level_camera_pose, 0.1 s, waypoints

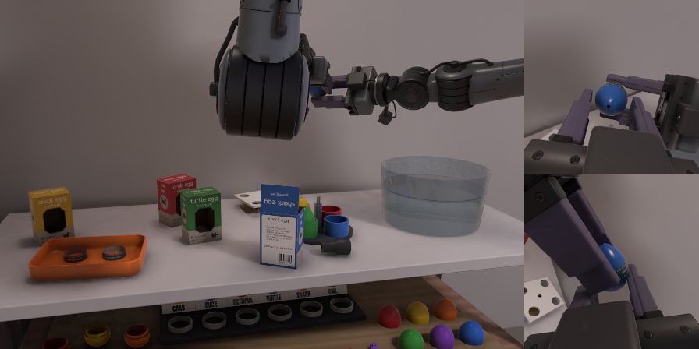R 131 92 1091, -86 8 50, 25 -78 57, 39. L 117 77 1063, 36 36 86, 92 -1 -38, 49. Base. Camera 371, 0 25 97, 100 0 0
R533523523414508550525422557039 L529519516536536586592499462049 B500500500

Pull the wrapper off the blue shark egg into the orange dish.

R533523523414509550525422557029 L530519517539544581590497458049 B501501500
